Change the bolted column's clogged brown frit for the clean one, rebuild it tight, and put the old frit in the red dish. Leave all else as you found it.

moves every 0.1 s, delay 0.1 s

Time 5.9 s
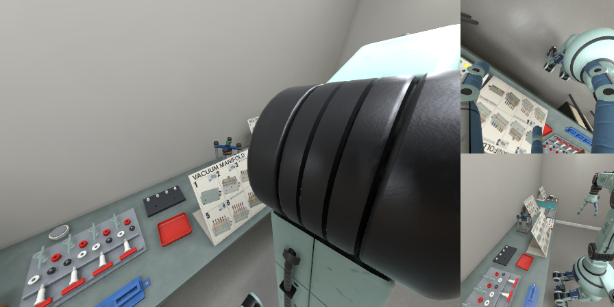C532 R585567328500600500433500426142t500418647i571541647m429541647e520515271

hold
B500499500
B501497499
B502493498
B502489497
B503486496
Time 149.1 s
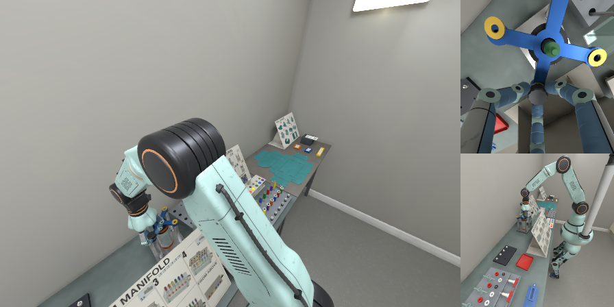C532 R422647336500600500595500470026t500480647i519510647m481511647e483533301

R500500500500457500500t500517491i478487486m522487486
R500499500500447500500t500515493i481488489m520489489
R500499500500445500500t500513494i482488490m519491490
R500499500500445500500i483489490
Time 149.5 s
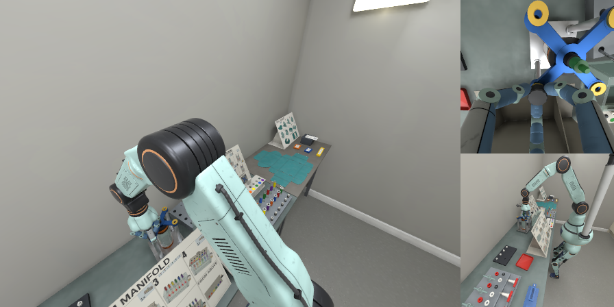C532 R423647336500600500595500532023t500481646i517510646m482509646e483533301

R500499500500445500500t500512494i484489490m518492490
R500499500500445500500i484489491m518492491
R500499501500445500500i485489491
R500499501500445500500m517493491
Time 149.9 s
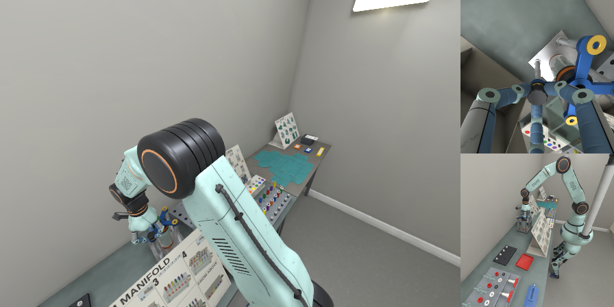C532 R423647336500600500539500592024t500481646i517510646m482509646e483533301

R500499501500446500500t500512495
R500499501500445500500i485490492
R499499501500445500500m517493492
R499499501500445500500
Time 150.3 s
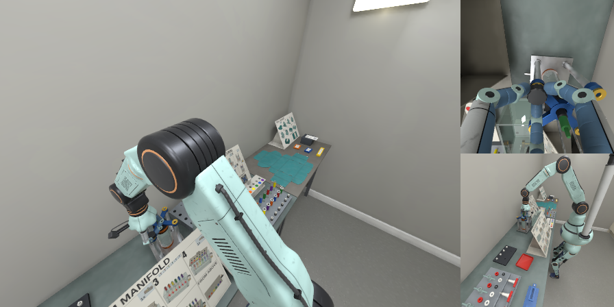C532 R423647336500600500459500591024t500480646i517510646m482509646e483533301

R499499501500445501500
R499499501500445501500
R499499501500445500500
R499500501500445500500
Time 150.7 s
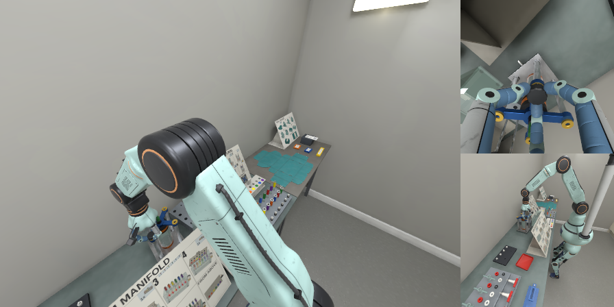C532 R423647336500600500405500531024t500480646i518509646m482509646e483533301

R499500500500445500500
R499499500500446500500
R499500501500445500500
R499500501500445501500
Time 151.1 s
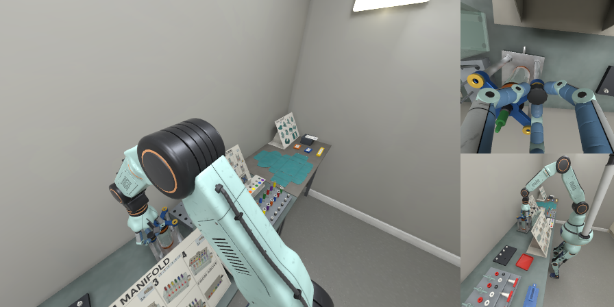C532 R423647336500600500413500450024t500480646i518509646m483509646e483533301

R499499500500446501500
R499499500500445500500
R499500501500445500500
R500500501500446500500
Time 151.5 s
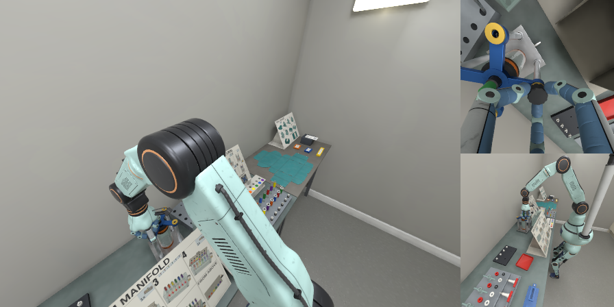C532 R423647336500600500478500402024t500480646i518509647m483510646e483533301

R500499500500445501500
R500499500500445501500
R500500500500449500500t500509496i488492494m512494494
R500500500500466500500t500503499i496497498m504498498
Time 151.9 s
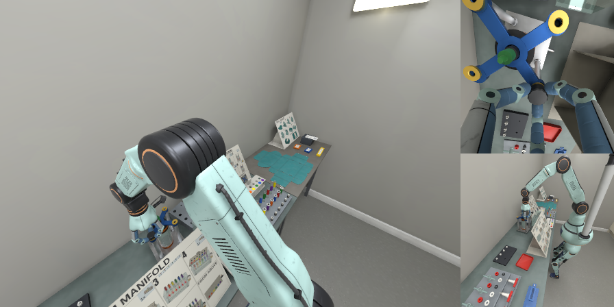C532 R423647336500600500557500418024t500481646i518510647m482510646e483533301

R500500501500488500500t500499500i501500500m499501500
R500500500500517500500t500497500i503501500m498502500
R500500500500542500500t500495500i505502500m497502500
R500500500500554500500t500493500i505504500m495502500
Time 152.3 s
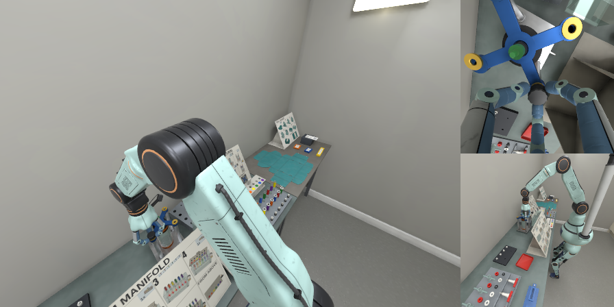C532 R423647336500600500557500418029t500478646i520511647m480512647e483533301

R500500500500556500500
R500500500500555500500t500497500i502502500
R500500500500555500500m499500500
R500500500500556500500
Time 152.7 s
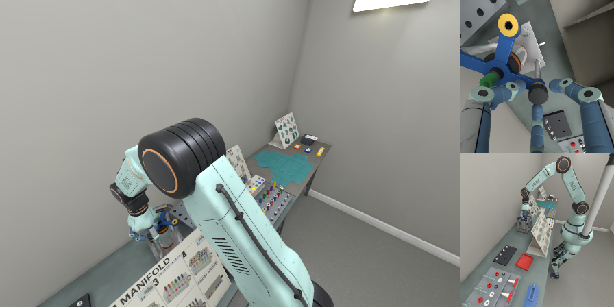C532 R423647336500600500477500403039t500472646i524514647m476514647e483533301

R500500500500555500500
R500500500500555499500
R500500500500555500500
R500500500500556500500
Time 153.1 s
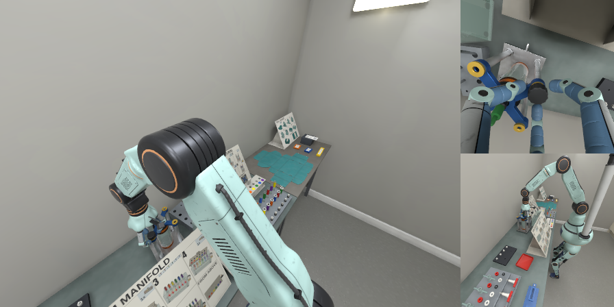C532 R423647336500600500408500461039t500473646i524514647m476514647e483533301

R500500500500556500500
R500500500500555500500
R500500500500555500500
R500500500500556500500
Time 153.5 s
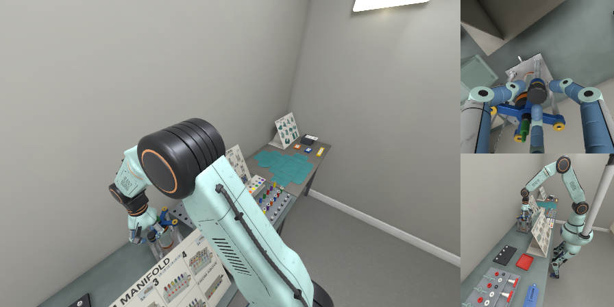C532 R423647336500600500406500533039t500473646i524514647m476514647e483533301

R500500500500555501500
R500500500500555501500
R500500500500555500500
R500500500500555500500
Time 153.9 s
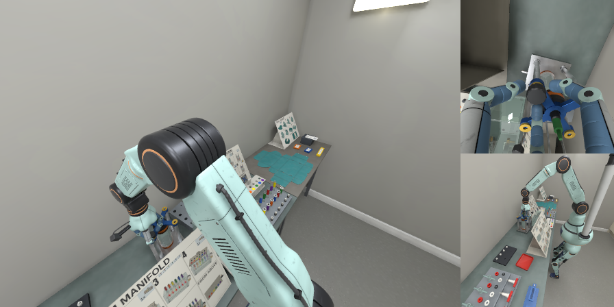C532 R423647336500600500462500592039t500473646i524514647m476514647e483533301

R500500500500555500500
R500500500500555500500
R500500500500555500500
R500500500500555500500
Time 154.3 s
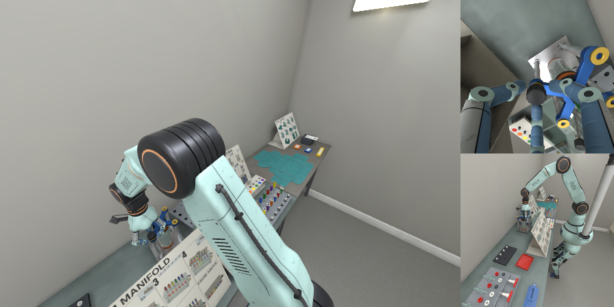C532 R423647336500600500543500590039t500473646i524514647m476514647e483533301

R500500500500556500500
R500500500500556500500
R500500500500555500500t500504500i495497500m505498500
R500500500500555500500
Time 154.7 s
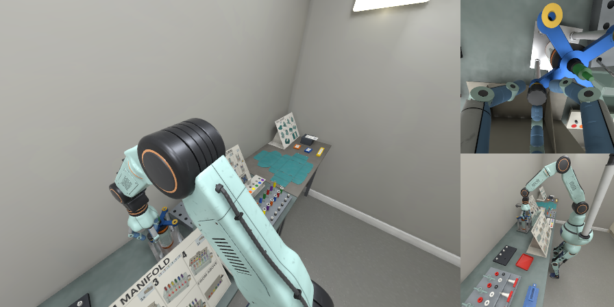C532 R423647336500600500596500528039t500473646i524514647m476513647e483533301

R500500500500551500500t500504500m505498500
R500500500500532500500t500504501i495497500m505497500
Rt500504501i495497500m505497500
Rt500505500i495497500m500499500
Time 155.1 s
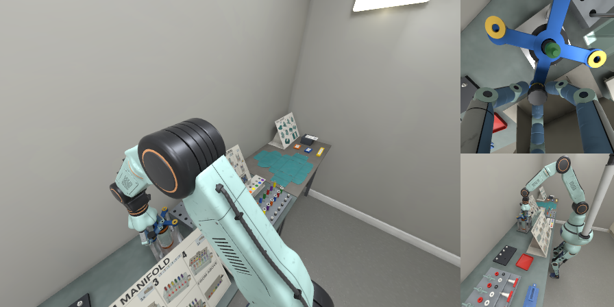C532 R423647336500600500595500470028t500478647i519511647m481512647e483533301

R499500500501500500500t500502499i498499499m502498499
Rt500506497i492495496m509494496
R500500500500500500500t500509496i487492493m515491493
R500500500500496500500t500509496
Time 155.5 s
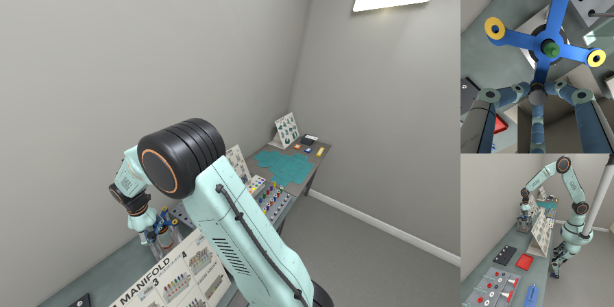C532 R423647336500600500595500470025t500480647i518510647m482511647e483533301

R500500500500477500500
R499499500500456500500t500509496
R499499500500447500500
R500500500500446500500t500510495i486491492m516492492
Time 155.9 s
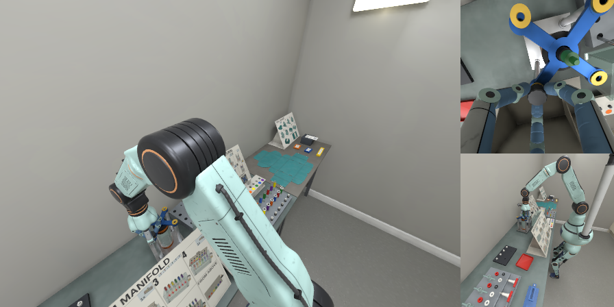C532 R423647336500600500599500514024t500480646i517510647m482510647e483533301

R500499500500446500500t500512495i484490491m517491491
R500499501500445500500t500513494i483490490m519490490
R500499501500445500500m519491490
R500499500500445500500i484490491
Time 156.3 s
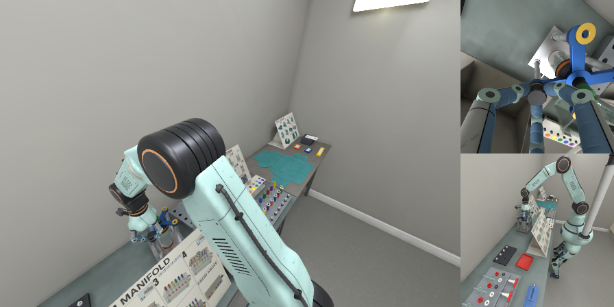C532 R423647336500600500557500582024t500480646i516510646m482510647e483533301

R500499500500445500500
R500499501500445500500
R500499501500445500500
R500499501500445500500
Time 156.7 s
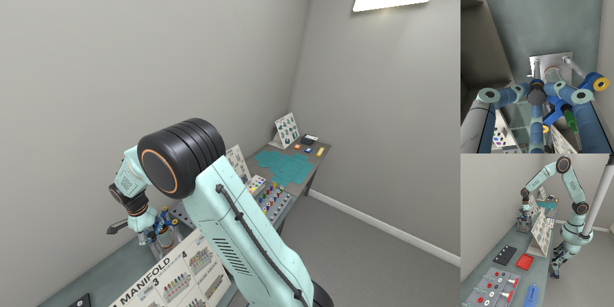C532 R423647336500600500477500597024t500480646i516510646m482510647e483533301

R500499501500446500500
R500499501500446500500
R500499501500445500500
R500499501500445500500
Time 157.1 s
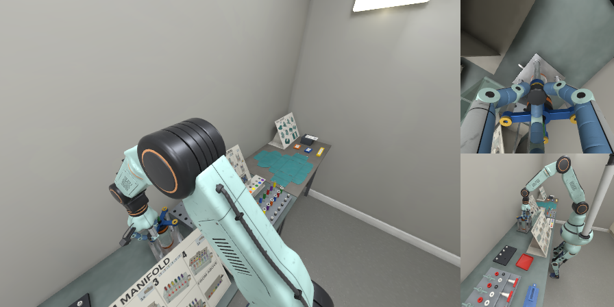C532 R423647336500600500413500550024t500480646i517509647m482510647e483533301

R500499502500445500500m519493490
R499499502500444500500
R499499501500445500500
R499499501500445500500
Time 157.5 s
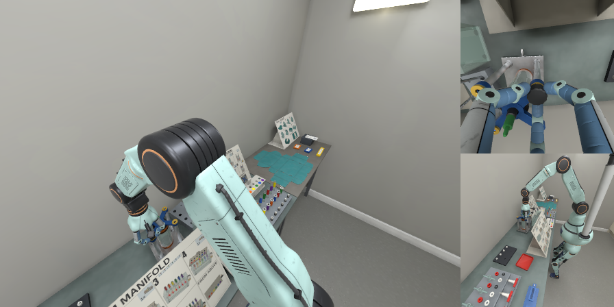C532 R423647336500600500405500469024t500480646i517509647m483510646e483533301

R499499501500445500500
R499499501500446500500
R499499501500445501500
R499499501500445501500
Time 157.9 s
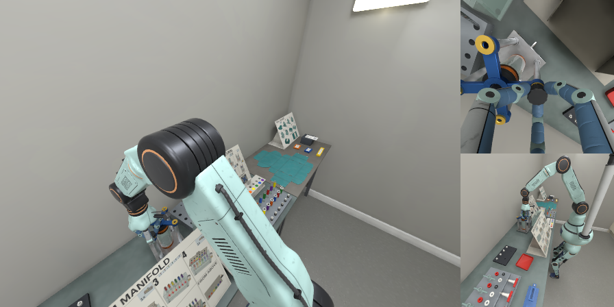C532 R423647336501600500458500409024t500480646i517509647m483511646e483533301

R499499501501445500500
R499499500501445500500
R499499500500445501500
R499499501500448501500t500509496i487492493m513493493
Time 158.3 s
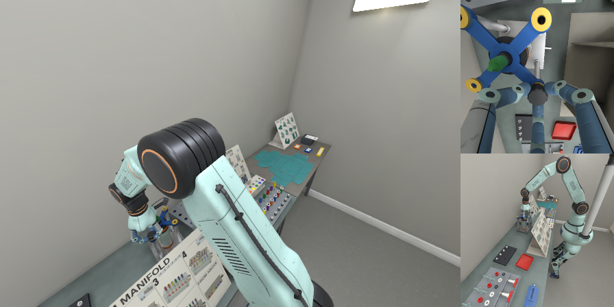C532 R423647336500600500539500408024t500481646i517510647m483511647e483533301

R499499500500466500500t500503499i495497498m505497498
Rt500499500i501500500m499500500
R500499500500518500500t500497500i503501500m498502500
R500500500500543500500t500495500i504502500m496502500
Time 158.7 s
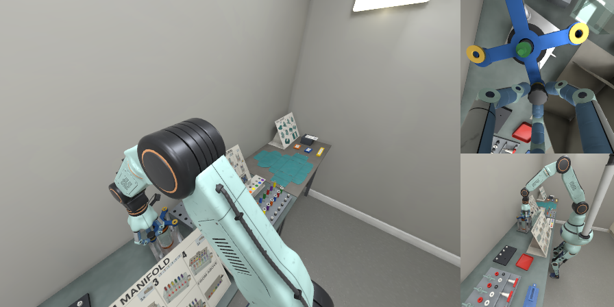C532 R423646336500600500564500423028t500479646i520511647m481513647e483533301

R500500500500553500500t500492500i506504499m494502499
R500500500500555500500t500495500i504503499
R500500500500556500500m497501500
R500500500500555500500m499500500
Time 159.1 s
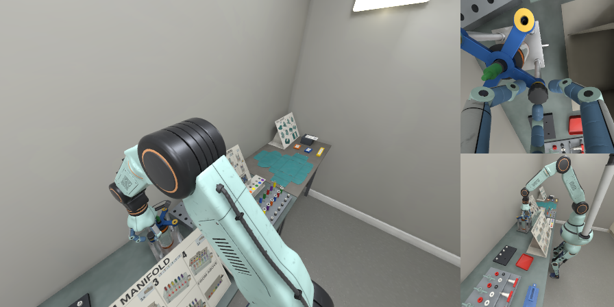C532 R422646336500600500498500400039t500473646i524514646m476514646e483533301

R500500500500555500500
R500500500500555500500
R500500500500555500500i499500500
R500500500500555500500
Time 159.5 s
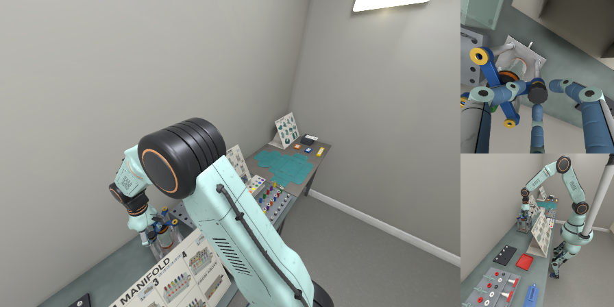C532 R422646336500600500424500435040t500473646i524514646m476514646e483533301

R500500500500555500500
R500500500499555500500
R500500500499556500500
R500500501500555500500
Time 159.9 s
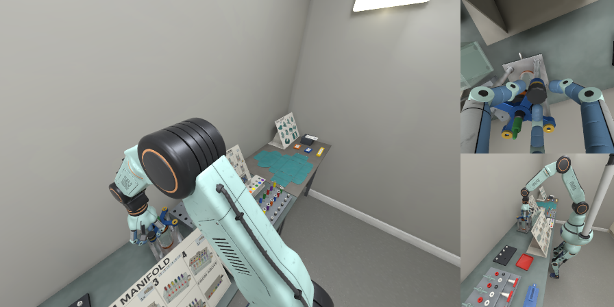C532 R422646336500600500401500513039t500473646i524514646m476514646e483533301

R500500500500555500500
R500500500500555500500
R500500500500555500500
R500500500500555500500
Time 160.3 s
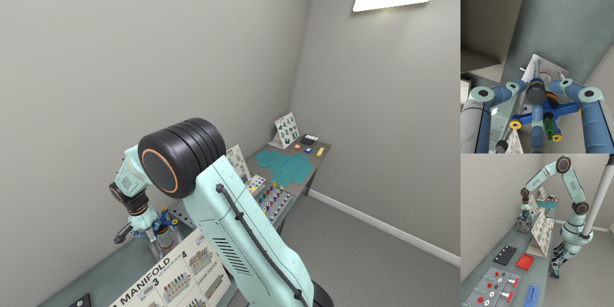C532 R422647336500600500452500588039t500473646i524514646m476514646e483533301

R500500500500555500500
R500500500500555500500
R500500500500556500500
R500500500500556500500
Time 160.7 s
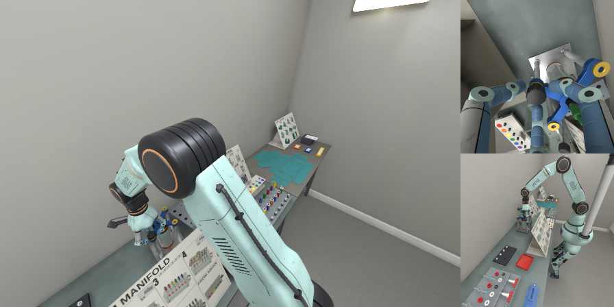C532 R422647336500600500523500597039t500473646i524514646m476514646e483533301

R500500500500555500500
R500500500500555500500
R500500500500555500500
R500500500500555500500t500504500i497498500m504498500
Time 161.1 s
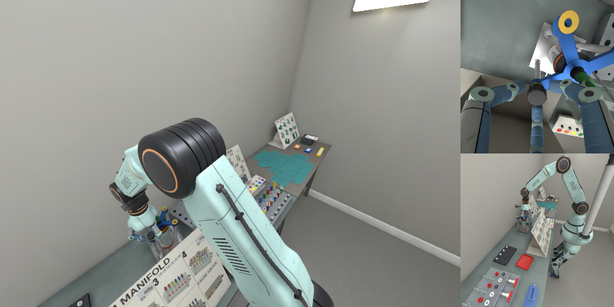C532 R422647336500600500588500548039t500473646i524514646m476514646e483533301

R500500500500554500500
R500500500500551500500t500504500i497498500m504498500
R500500500500532500500t500504500i497498500m504497500
R500500500500511500500t500504500i497498500m504497500
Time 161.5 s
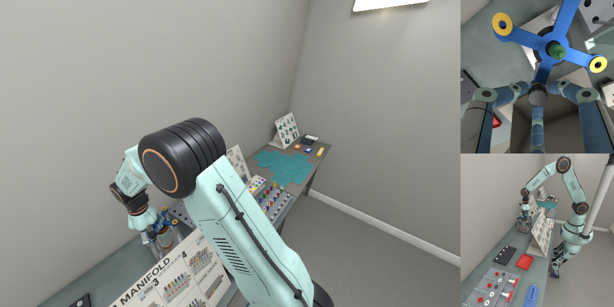C532 R422647336500600500597500474032t500477646i521512646m479512646e483533301

Rt500504500i497498500m500499500
Rt500504500i497498500m499500500
R500500500500496500500t500501500i500499500m502499499
R500500500500477500500t500505497i494496497m509494496
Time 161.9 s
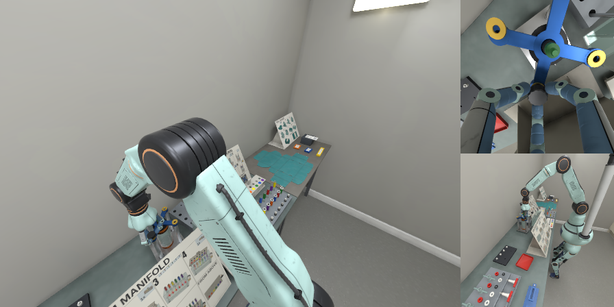C532 R422646336500600500596500471028t500480647i519511647m480512647e483533301

R500500500500456500500t500508496i489494495m514491494
R500500500500448500500t500509496i488494494m514492494
R500499500500445500500t500509496i488493494m515494493
R500499500500445500500t500511495i488492493m516493492
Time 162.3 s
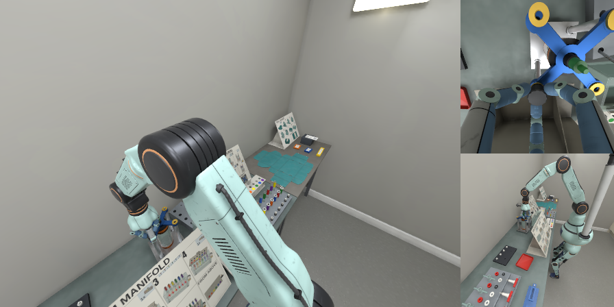C532 R422647336500600500594500533024t500481646i517510646m481509646e483533301

R500500501500446500500t500512495i486492493m518493492
R500499501500446500500
R500499501500445500500i487492493
R500500501500445501500
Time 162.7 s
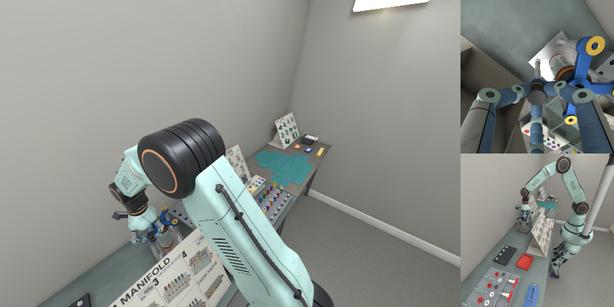C532 R422647336500600500539500592024t500481646i517510646m481509646e483533301

R500500501500446501500
R500499501500445500500
R500499501500445500500
R500500502500446500500
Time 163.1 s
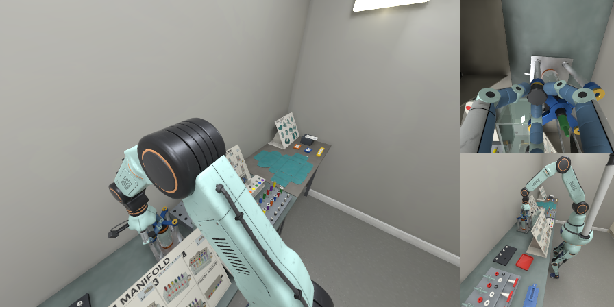C532 R423646336500600500458500591024t500480646i517509646m482509646e483533301

R499499502500446501500
R499499501500445501500
R499500501500445500500
R499500501501445500500
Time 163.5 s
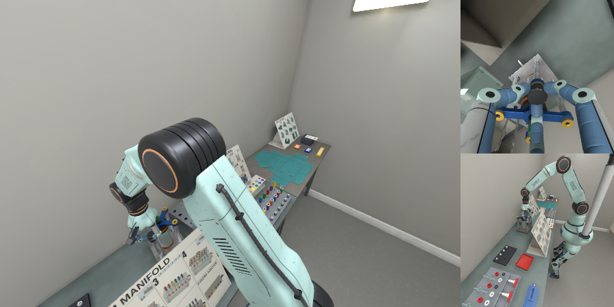C532 R423646336500600500405500531024t500480646i518509646m482510646e483533301

R499499501500445500500
R499499501500445500500t500513494i485494492m516494492
R499500501500445501500
R499500501500445501500
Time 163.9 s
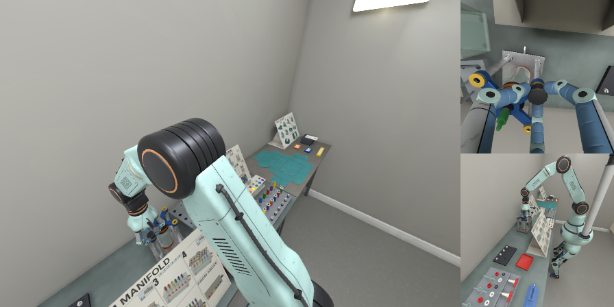C532 R423646336500600500413500451024t500481646i518509646m483510646e483533301

R499499501500446500500
R499499501500446500500
R499499500500445500500t500511495i484493492m515491492
R499499500500445500500
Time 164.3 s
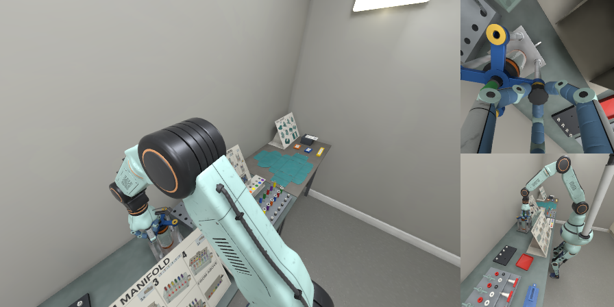C532 R423646336500600500477500403024t500482646i518510646m483511646e483533301

R499500500500445500500
R499499500500446500500
R500499500500449500500t500508496i488494494m512494494
R500500500500466500500t500503499i496498499m504498499
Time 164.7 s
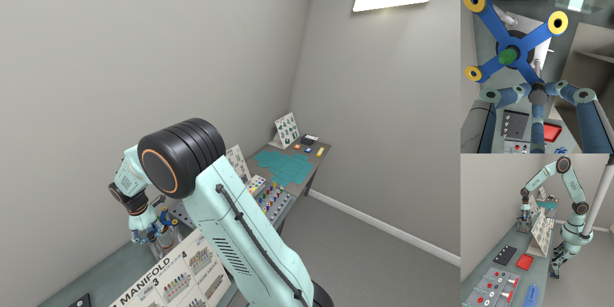C532 R423646336500600500563500422024t500482646i518510646m482511646e483533301

Rt500499500i501500500m499500500
R500500500500518500500t500497500i503501500m498501500
R500500500500543500500t500495500i505502500m496502500
R500500500500553500500t500493500i506504500m495502500
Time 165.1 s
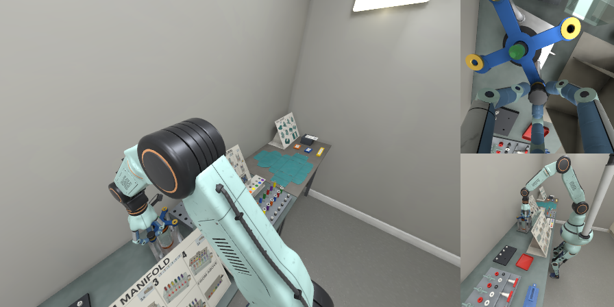C532 R422646336500600500555500417029t500479646i520511646m480512647e483533301

R500500500500555500500
R500500500500555500500i501501501m498501500
R500500500500555500500
R500500500500556500500i499500500
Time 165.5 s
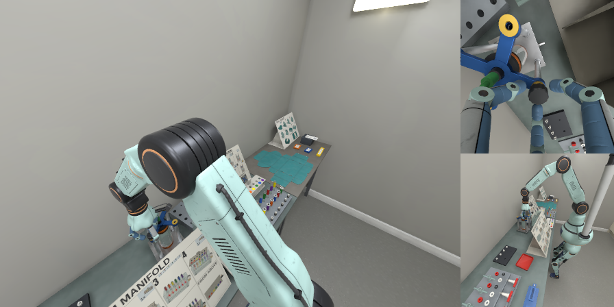C532 R422646336500600500476500403039t500473646i525514647m476514647e483533301

R500500500500556500500
R500500500500555500500
R500500500500555500500
R500500500500555500500
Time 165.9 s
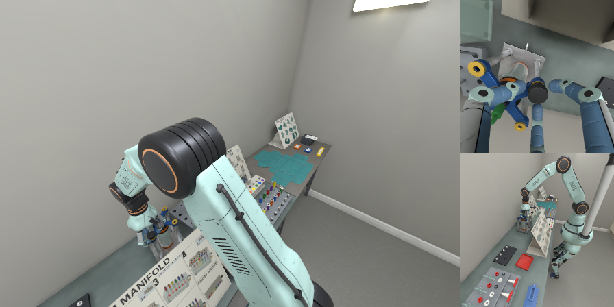C532 R422646336500600500412500453039t500473646i524514646m476514647e483533301

R500500500500555500500
R500500500500555500500
R500500500500555500500
R500500500500555500500
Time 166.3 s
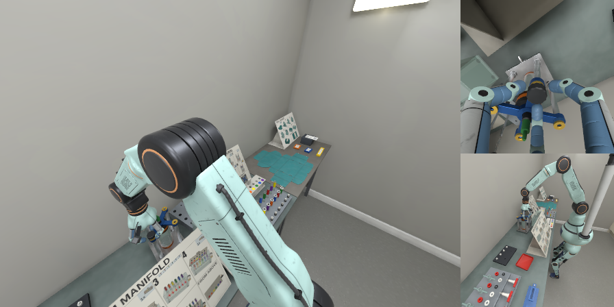C532 R422646336500600500406500534039t500473646i524514646m476514647e483533301

R500500500500555500500
R500500500500555500500
R500500500500556500500
R500500500500556500500
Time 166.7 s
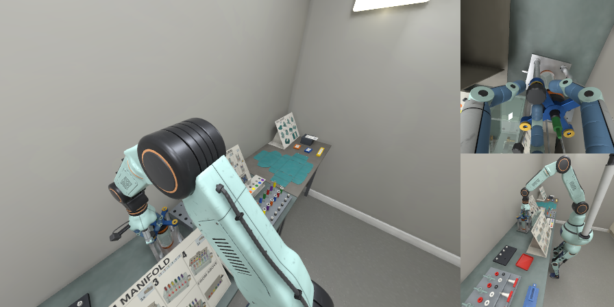C532 R422646336500600500462500592039t500473646i524514646m476514647e483533301

R500500500500556501500
R500500500500555501500
R500500500500555500500
R500500500500555500500
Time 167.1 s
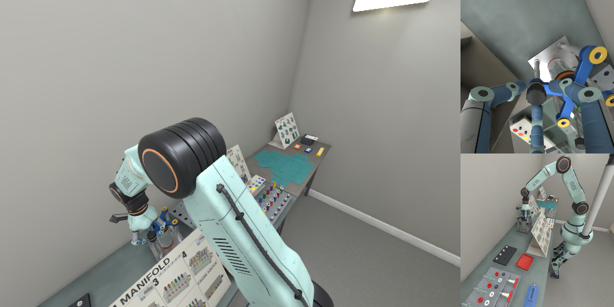C532 R422646336500600500543500590039t500473646i524514646m476514647e483533301

R500500500500555500500
R500500500500555500500
R500500500500555500500t500504500i496498500m505497500
R500500500500555500500
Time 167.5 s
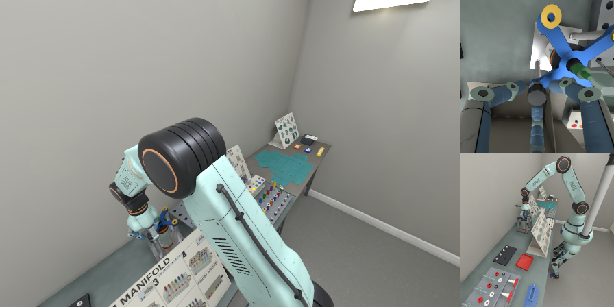C532 R422646336500600500596500528039t500473646i524514646m476514647e483533301

R500500500500551500500i496498500
R500500500500532500500t500504500i496497500m505497499
R500500500500512500500t500504500i496497500m501500499
Ri496497500
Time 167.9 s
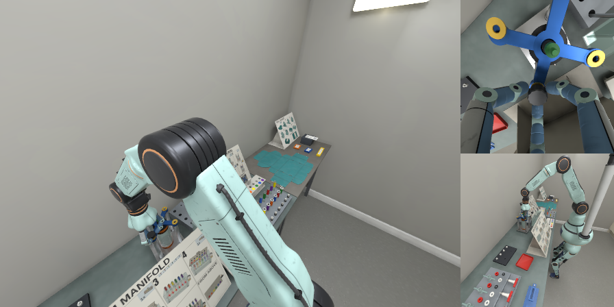C532 R423646336500600500595500469028t500478646i519511646m481512647e483533301

Rt500504501i499500500
R500500500500496500500t500503499i495497498m507495498
R500500500500477500500t500506497i491494495m512492495
R500500500500456500500t500507496i488493494m514491494
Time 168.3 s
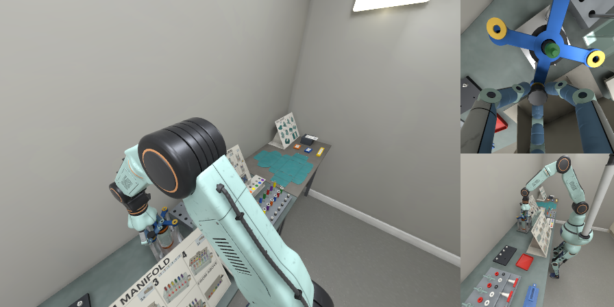C532 R423646336500600500597500475026t500480647i518511647m481511647e483533301

R500499500500446500500t500508496i489493494m513494494
R499499501500446500500t500509496i488492494m514494494
R499499501500446500500t500510495i487492493m516493493
R500499500500446500500t500512494i486491492m518492491
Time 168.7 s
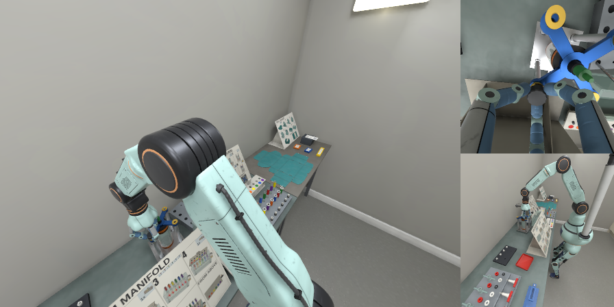C532 R423646336500600500586500551024t500480646i516510646m481510646e483533301

R500499500500445500500
R500499501500445500500
R500499501500445501500
R500499501500446501500
